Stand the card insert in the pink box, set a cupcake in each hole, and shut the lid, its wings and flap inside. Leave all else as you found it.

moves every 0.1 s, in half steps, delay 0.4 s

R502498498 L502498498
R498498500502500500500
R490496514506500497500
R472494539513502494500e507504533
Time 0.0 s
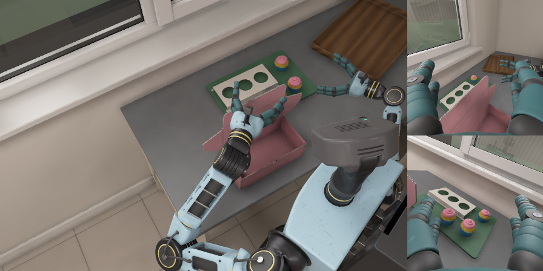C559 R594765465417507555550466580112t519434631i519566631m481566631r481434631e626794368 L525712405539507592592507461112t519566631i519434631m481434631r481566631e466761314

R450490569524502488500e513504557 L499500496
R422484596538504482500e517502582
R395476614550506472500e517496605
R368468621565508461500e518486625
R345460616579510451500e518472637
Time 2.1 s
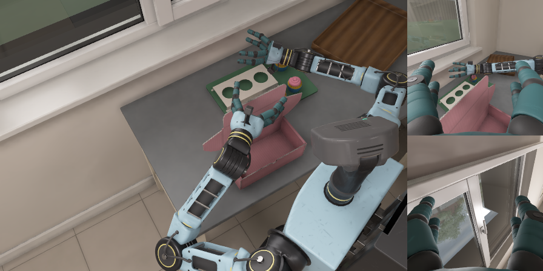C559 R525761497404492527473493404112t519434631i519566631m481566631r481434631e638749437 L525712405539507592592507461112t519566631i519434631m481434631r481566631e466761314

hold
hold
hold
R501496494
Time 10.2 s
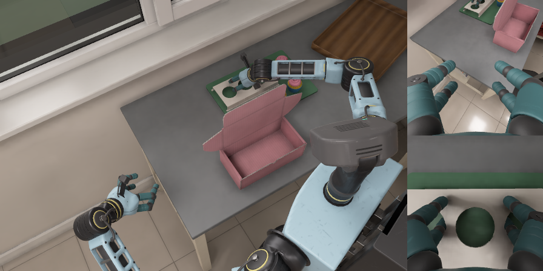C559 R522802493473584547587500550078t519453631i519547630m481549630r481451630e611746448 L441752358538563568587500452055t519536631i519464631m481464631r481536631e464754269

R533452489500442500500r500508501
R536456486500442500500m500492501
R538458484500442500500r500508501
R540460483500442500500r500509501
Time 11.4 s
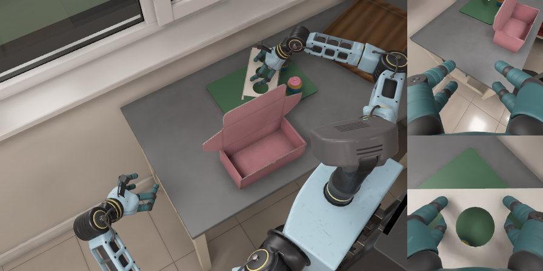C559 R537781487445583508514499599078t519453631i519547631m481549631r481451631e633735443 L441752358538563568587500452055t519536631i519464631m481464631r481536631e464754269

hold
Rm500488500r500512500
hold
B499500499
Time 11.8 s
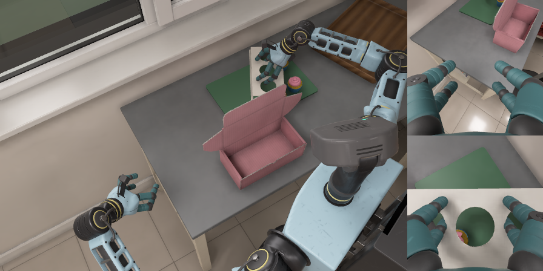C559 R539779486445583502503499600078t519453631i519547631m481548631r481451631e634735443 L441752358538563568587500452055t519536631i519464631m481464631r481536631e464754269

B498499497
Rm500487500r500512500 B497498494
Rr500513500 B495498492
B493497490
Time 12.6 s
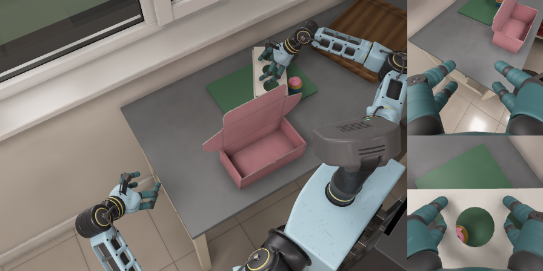C559 R543779486445583503505499600078t519453631i519547631m481548631r481452631e638735441 L443752361539563567587500450055t519536631i519464631m481464631r481536631e465754270

B490496485
B490496485
B491496485
Rm500485500r500515500 B492496486
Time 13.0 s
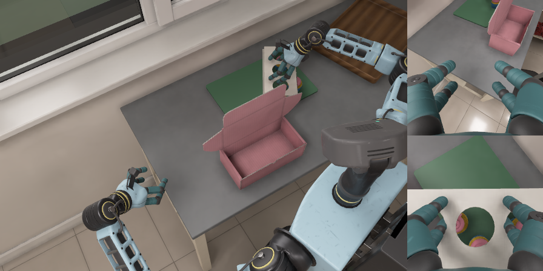C559 R553779486445583505509499600078t519453631i519547631m481548631r481452631e647735437 L449752364542563566585500447055t519536631i519464631m481464631r481536631e466754274

L500500500 B492496487
B492497489
B494498490
Rm500485500r500516500 B495498493
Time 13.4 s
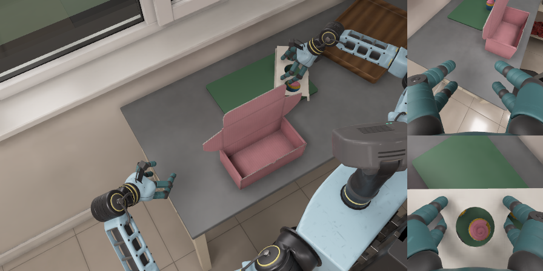C559 R565779485445583508513499599078t519453631i519547631m481548631r481452631e655735432 L455752368544563564582500443055t519536631i519464631m481464631r481536631e468754277

Rm500484500 B497498495
hold
B499500498
B498500497
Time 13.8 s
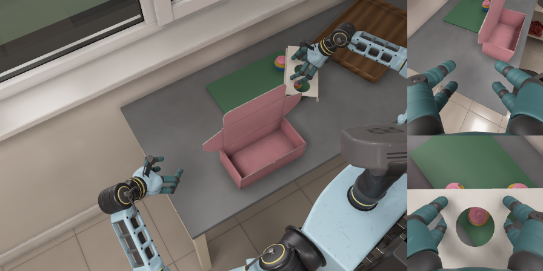C559 R573779484446583510516499599078t519453631i519547631m481548631r481452631e661735429 L459752372547563563580500440055t519536631i519464631m481464631r481536631e469754280

Rr500517500 B497499494
B495498492
Rm500483500 B493497490
B492496488
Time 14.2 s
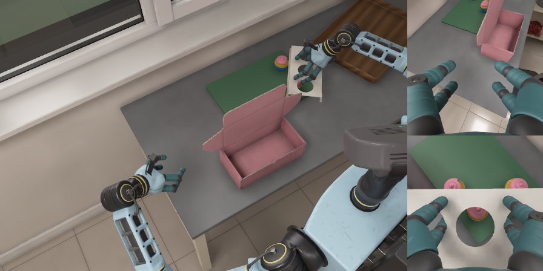C559 R575779484446583510517500599078t519453631i519547631m481548631r481452631e663735428 L460752372547563562580500440055t519536631i519464631m481464631r481536631e470754280

B491496486
Rr500518500 B491496485
B491496485
Rm500482500 B491496486
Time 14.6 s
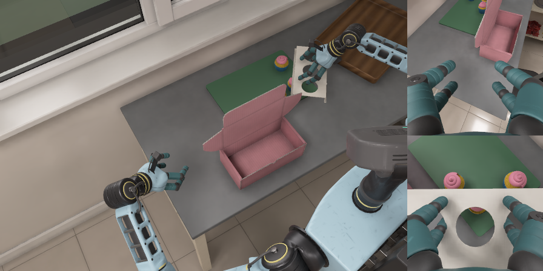C559 R582779483446583511520499598078t519453631i519547631m481548631r481452631e669735425 L465752375549563561578500437055t519536631i519464631m481464631r481536631e471754282

B491496487
B493497489
B494498491
Rr500519500 B496499494
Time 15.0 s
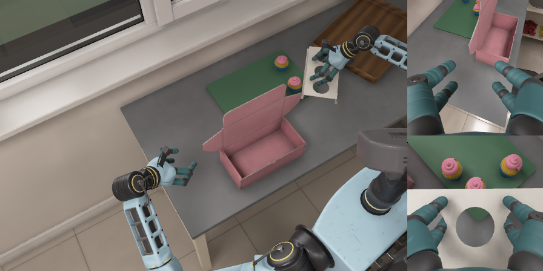C559 R592779482447583514524499597078t519453631i519547631m481548631r481452631e677735419 L470752378551563559575500434055t519536631i519464631m481464631r481536631e473754286

B498499496
hold
Rm500481499
hold
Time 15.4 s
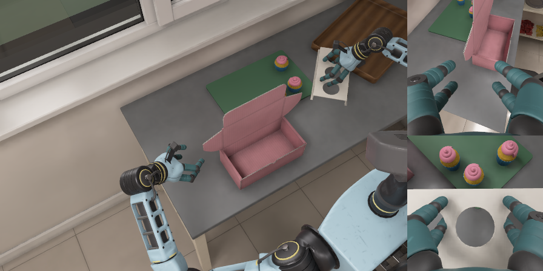C559 R600779480447583515527499596078t519453631i519547631m481548631r481452631e682735416 L475752380553563557573500432055t519536631i519464631m481464631r481536631e475754288

hold
R496490486r500520499
R488478474m500481500
R474458452498502502500
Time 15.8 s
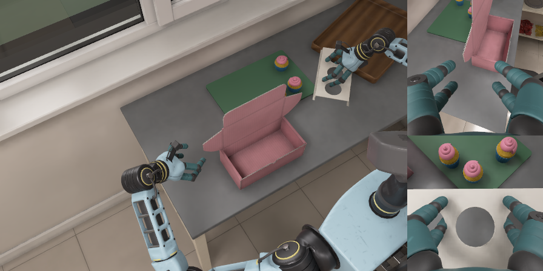C559 R601779480447583515527499596078t519453631i519547631m481548631r481452631e682735415 L475752381553563557573500432055t519536631i519464631m481464631r481536631e475754288

R464442431498504502500
R456430416496508503500r500520500
R451424409496512503500
R446426403496516503500m500480500
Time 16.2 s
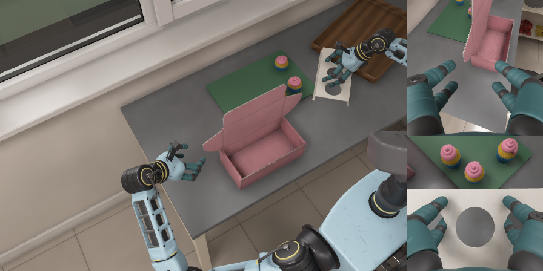C559 R600777478447583515527499596078t519453631i519547631m481548631r481452631e683734414 L475752381553563557573500432055t519536631i519464631m481464631r481536631e475754288

R444428402496520503500
R439434400494524503500r500521500
R435440399495526505500
R429448400495530505500
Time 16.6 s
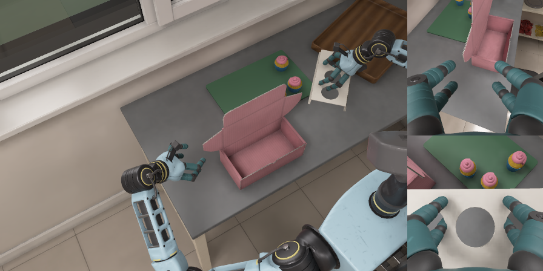C559 R592765464447583517533501595078t519453631i519547631m481548631r481452631e685732413 L475752380553563557573500432055t519536631i519464631m481464631r481536631e475754288

R425456399495534505500m500479500
R419470402495538505500e401498565
R413482403495540505500e379494566
R408500407493540507500e362494561
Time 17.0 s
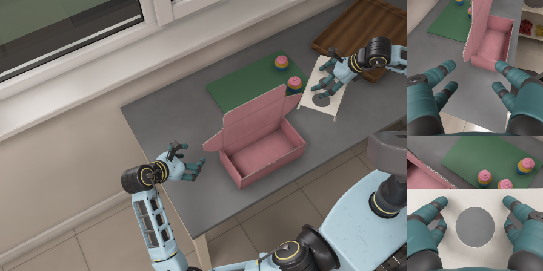C559 R581754447448582523546504589078t519453631i519547631m481548631r481452631e679732418 L475752380553563557573500432055t519536631i519464631m481464631r481536631e475754288

R405516414493540507500e350496547
R405536426493540507500
R407554436495536507500
R410572448495530507500m500478500
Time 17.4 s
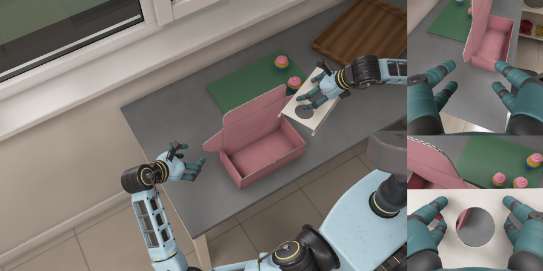C559 R567749430453582532565508576078t519453631i519547631m481548631r481452631e659731429 L475752380553563557573500432055t519536631i519464631m481464631r481536631e475753288

R414584459495524507500r500522499
R421590472495518507500r500522499
R430590481495512505500r500522500
R447576486497506505500
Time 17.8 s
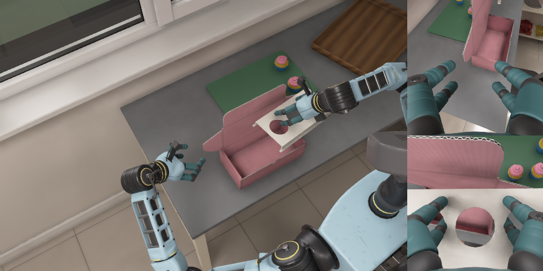C559 R548758417459582540581513556078t519453631i519547631m481548631r481452631e634733433 L475752380553563557573500432055t519536631i519464631m481464631r481536631e475754288

R464554492
R483530497i500499501
Rr500523500
Rm500477500
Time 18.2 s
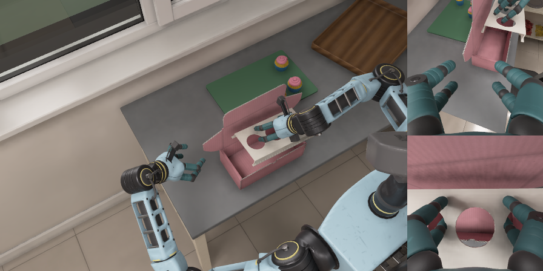C559 R536771413461582542586516549078t519453631i519547631m481548631r481452631e620739431 L475752380553563557573500432055t519536631i519464631m481464631r481536631e475754288

hold
Rr500523499
hold
hold
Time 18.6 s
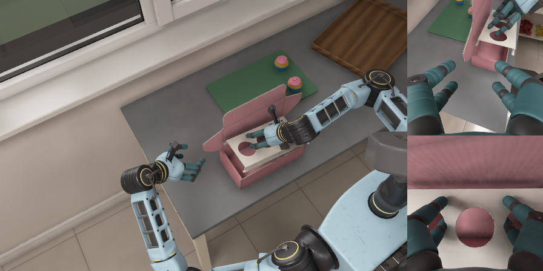C559 R533776412460582542586517548078t519453631i519547631m481548631r481452631e619741430 L475752380553563557573500432055t519536631i519464631m481464631r481536631e475754288

hold
R504500501
hold
Rm500476499r500524499
hold
R502498500
Ri500500499
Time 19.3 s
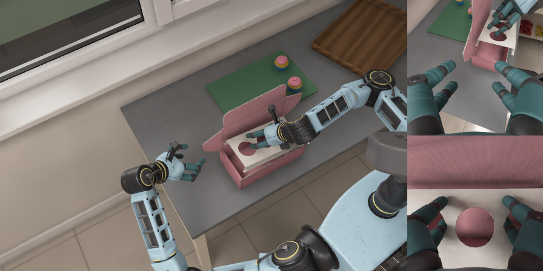C559 R533777413460582542586517548077t519453631i519547631m481548631r481452631e619741430 L475752380553563557573500432055t519536631i519464631m481464631r481536631e475754288

R502500502r500524498
R501502504
R499508506500500502500
R497514509m500475498
R500524510
R503532508
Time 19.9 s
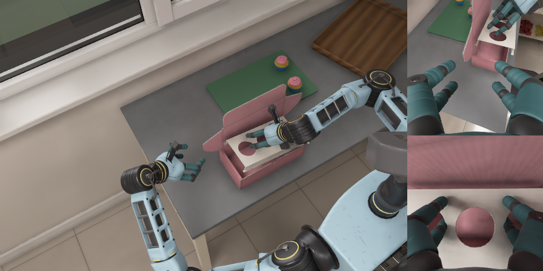C559 R533777413460582542586517548077t519453631i519547631m481548631r481453631e619741430 L475752380553563557573500432055t519536631i519464631m481464631r481536631e475754288

R507542507
R511552504i500500501r500525499
R511560502504500497500
R506566499505500493500
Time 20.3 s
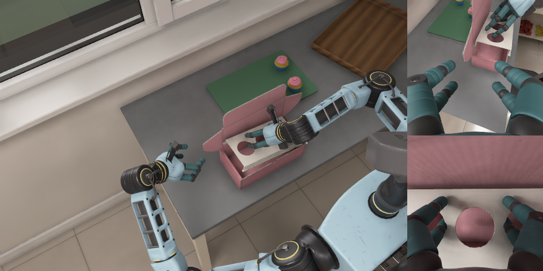C559 R532781415459581542586518548077t519453631i519547630m481547631r481452631e620743430 L475752380553563557573500432055t519536631i519464631m481464631r481536631e475754288

R499566496508500487500
R495566493511500480500
R495558493513500480500
R495550493510500484500
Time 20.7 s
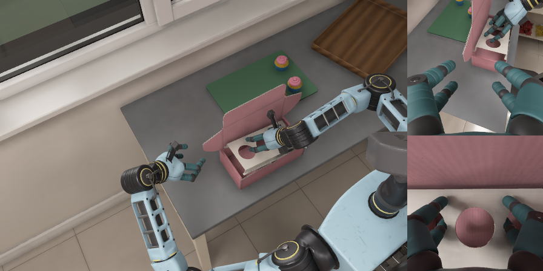C559 R533791415461581543586516549078t519453631i519547631m481547631r481452631e621747429 L475752380553563557573500432055t519536631i519464631m481464631r481536631e475754288

R499538496507500491500
R502526498
R504516499i500500499
Rr500526498
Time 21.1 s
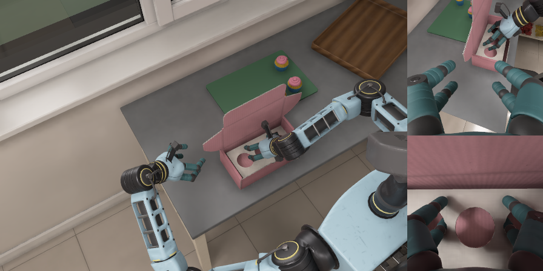C559 R532801415470582548587503549078t519453631i519547631m481547631r481452631e614750427 L475752380553563557573500432055t519536631i519464631m481464631r481536631e475754288

Rr500526498
Rr500526499
hold
Ri500500501
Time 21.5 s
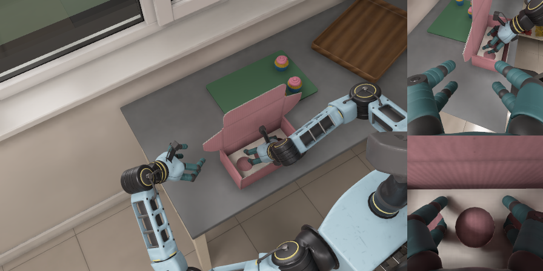C559 R532805414472582549587501549078t519453631i519547631m481547631r481452631e613752426 L475752380553563557573500432055t519536631i519464631m481464631r481536631e475754288

Rt500487500i500511501m500486503r500515503
Rt500485500m500489503r500513504
Rt500490500i500510500m500490504r500511504
Rt500498500i500504500m500491503r500510503
Rt500502500m500492502r500508502
Rm500494501r500507501
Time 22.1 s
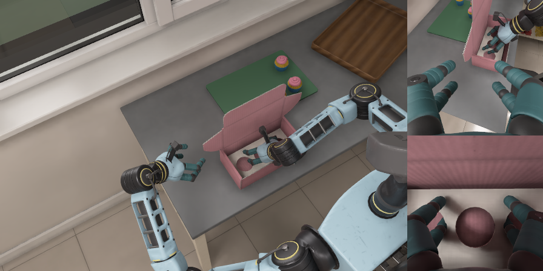C559 R532805414472582549587501549095t519443631i519554632m481549632r481452632e613752426 L475752380553563557573500432055t519536631i519464631m481464631r481536631e475754288

Rm500495501r500505501
Rm500497500r500504500
Rm500498500r500502500
Rm500499500r500500499
Rm500500499r500499499
Rm500502499r500498499
Rt500494500i500505500m500509499r500491499
Rm500511499r500489499
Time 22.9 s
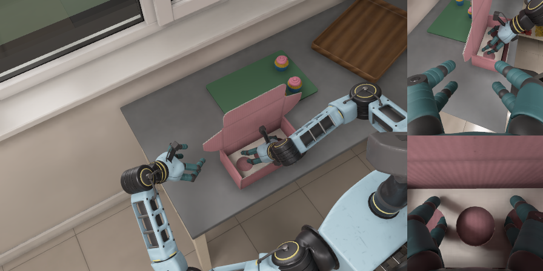C559 R532805414472582549587501549100t519442631i519558631m481551633r481449633e613752426 L475752380553563557573500432055t519536631i519464631m481464631r481536631e475754288

Rm500510499r500490499
Rr500494499
hold
hold
R502490500t500505500i500496499m500496499r500503499
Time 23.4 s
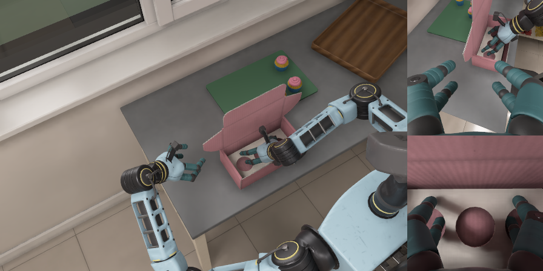C559 R532805414472582549587501549111t519436631i519563631m481562632r481438632e613752426 L475752380553563557573500432055t519536631i519464631m481464631r481536631e475754288

R502478500i500496500
R504452499t500505500i500496500r500504500
R506426499i500496501m500497501r500504501
R515400504t500507501i500489502m500490502r500510502
R526386510t500499500i500499500m500499500r500501500
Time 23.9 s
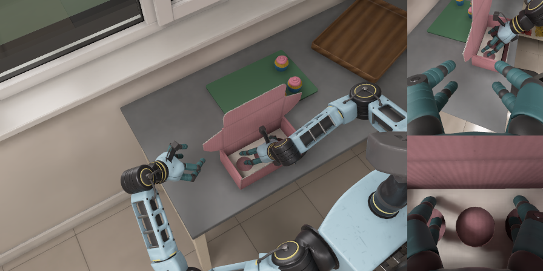C559 R532804414471582549587501549106t519439631i519561631m481561631r481438631e613751426 L475752380553563557573500432055t519536631i519464631m481464631r481536631e475754288

R544386519500498500500t500498500
R561392529500496498500
R579404538500494498500
R591414546500494498500
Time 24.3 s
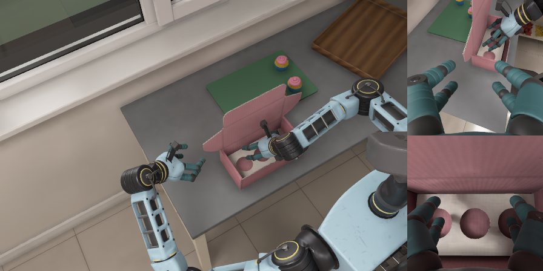C559 R533791415471582549587501549093t519445632i519554632m481555632r481445632e615745428 L475752380553562557573500432055t519536631i519464631m481464631r481536631e475754288

R598424553500494500500
R603434558500494500500
R604444566500494500500
R605452570502494498500
